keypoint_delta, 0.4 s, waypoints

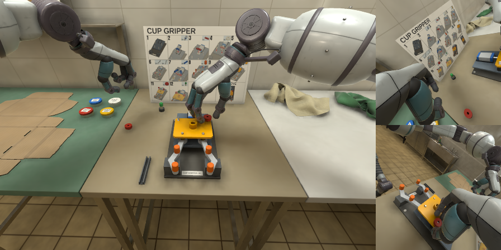R 64 297 454, 0 100 1, -96 0 -27, 31, tips 22 33 153, 34 84 155, 9 84 155. L -232 266 563, 0 100 0, -52 0 -85, 8, tips 24 -38 133, 26 -78 136, 8 -54 93. Base. Camera 391, 0 60 80, 100 0 0

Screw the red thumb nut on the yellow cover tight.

R498500502474500535527500461t500500500i500500500m500500500 L500500500497500497502500505t500500500i500500500m500500500 B500500500
